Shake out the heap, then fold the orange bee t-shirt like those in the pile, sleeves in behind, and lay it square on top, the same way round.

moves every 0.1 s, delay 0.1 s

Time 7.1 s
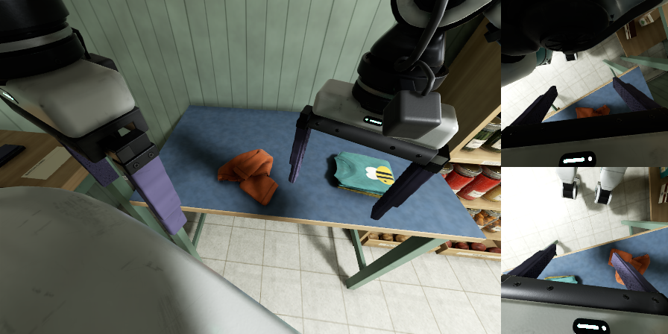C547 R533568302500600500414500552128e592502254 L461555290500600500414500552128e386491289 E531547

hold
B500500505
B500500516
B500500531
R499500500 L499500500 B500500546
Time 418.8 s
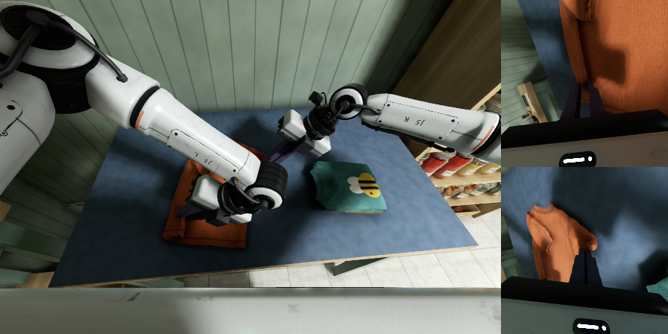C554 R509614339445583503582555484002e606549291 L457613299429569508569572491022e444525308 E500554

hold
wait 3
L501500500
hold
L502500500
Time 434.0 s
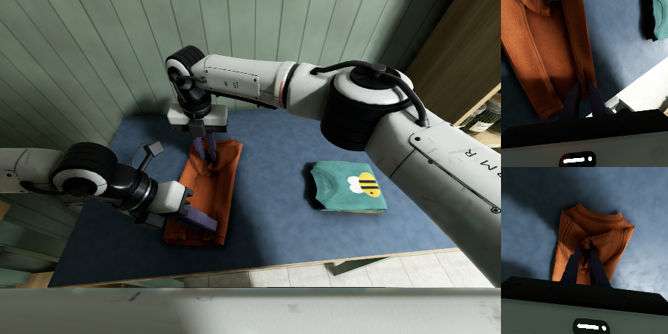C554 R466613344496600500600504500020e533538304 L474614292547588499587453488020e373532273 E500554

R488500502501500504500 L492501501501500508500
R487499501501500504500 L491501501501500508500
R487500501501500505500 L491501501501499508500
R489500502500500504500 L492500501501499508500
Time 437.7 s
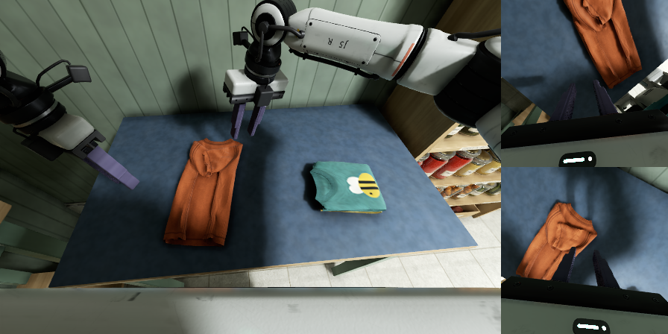C554 R493594350477597503588519544040e571531308 L430592310521598497588480457040e365525256 E500554

R500501501501496500503 L502501508501505499503
R500501501501494500500 L503501510501507499500
R500501502501493500500 L504501512502508499500
R499501502502492500500 L505502514502509499500
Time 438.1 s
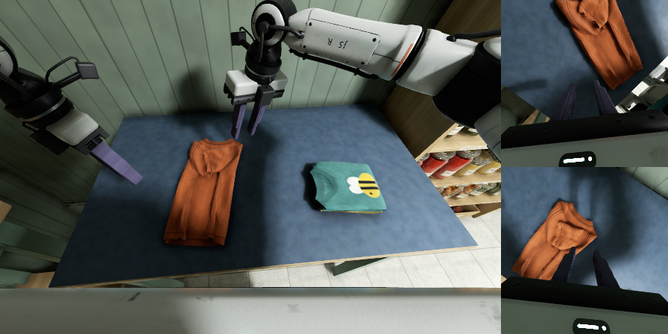C554 R493594351477597502584519551040e571532308 L431592314522598497584480449040e367524259 E500554

R499501502502491501500 L505502516502510499503
R500501503502490501500 L506501518503511499500
R500501503503489500503 L507501519504513499500
R499501503503488500500 L507502520504514498500e509496515
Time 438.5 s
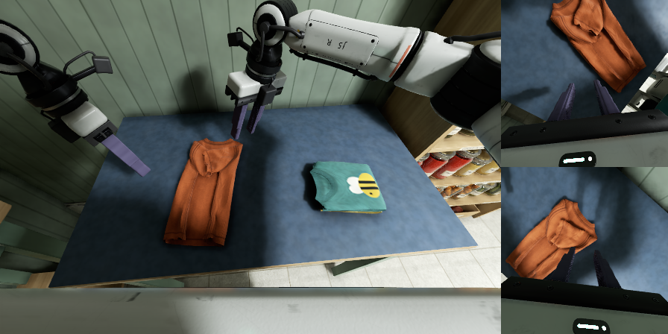C554 R493595352476597502576518563046e571532308 L433593321523597497574481435044e369524265 E500554

R499501503503488501500 L507502521503513498503
R500502503503488501500 L507502522504514499500
R500502504503487501503 L508503522504515499500
R500502504503487501500 L508503523504514498500
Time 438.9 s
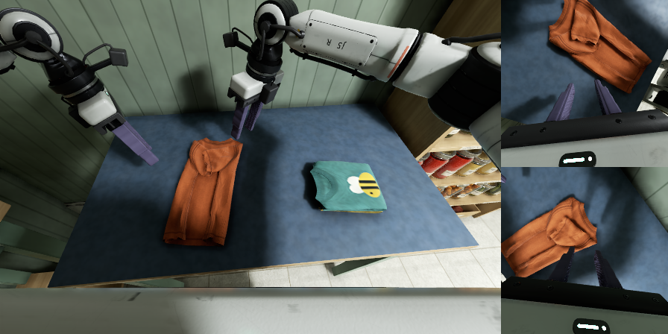C554 R492595353475597502563515577049e571533308 L437593331524597497557483420047e374522273 E500554

R499502504504487500500 L508503523504514498503
R500502504504487500500 L509503524505515499500
R500502503503487501500 L509503523504515499500
R500502504503488501500 L509503523504514498500
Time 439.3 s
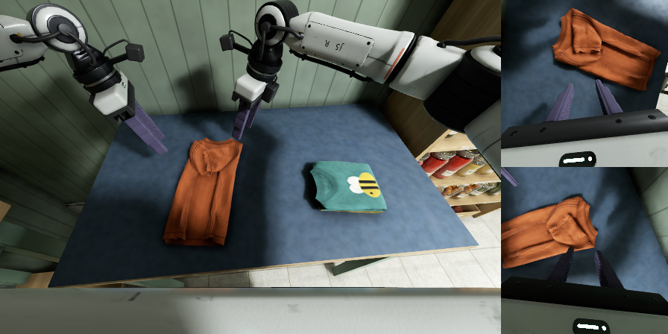C554 R492596355473596502545511588049e570534308 L440595341526597497537487408050e380523281 E500554

R500503504503488501504 L509504522504513498500
R499503504503488500500 L508504521504513499500
R499502504503489500505 L508503520504513499504
R500502504503490501500 L509503519504512499500
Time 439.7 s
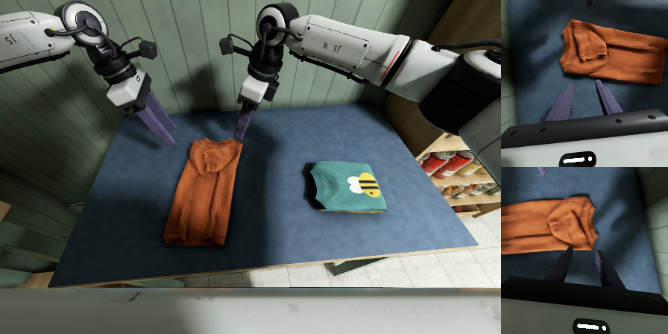C554 R492597357472596501528507596054e569535308 L444596351527596496517491402050e387525288 E500554

R500503503503491501500 L509504517504510499500
R500503504503492500500 L508504516503509499500
R499503504502493500500 L507504515503508499500
R499503503501494501500 L508504512503507499500
